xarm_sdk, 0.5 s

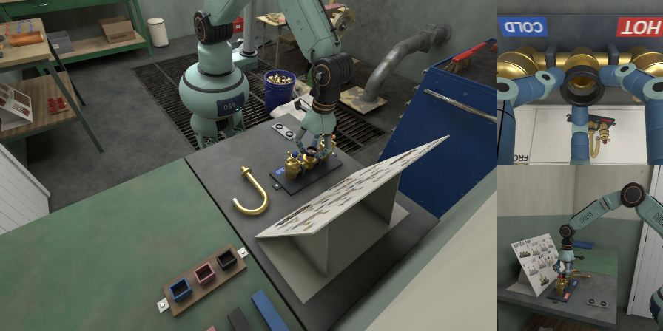R 581 -4 96, 0 -1 -100, 51 86 -1, 36, tips 0 -25 147, 24 14 146, -22 13 146. Base. Camera 919 -479 600, -57 39 -72, 57 82 0
arm.set_servo_cartesian([580.6, -3.5, 95.9, -179.6, 0.2, 149.4])
arm.set_gripper_position(216)
arm.move_thumb(0.0, -24.5, 146.6)
arm.move_index(24.2, 14.0, 146.3)
arm.move_middle(-22.4, 12.8, 146.1)
base.move(0.0, 0.0, 0.0)

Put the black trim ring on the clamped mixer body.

arm.set_servo_cartesian([580.1, -3.5, 92.3, -179.8, 0.5, 149.5])
arm.set_gripper_position(126)
arm.move_thumb(0.0, -18.5, 144.6)
arm.move_index(15.5, 8.6, 143.2)
arm.move_middle(-14.6, 8.0, 143.2)
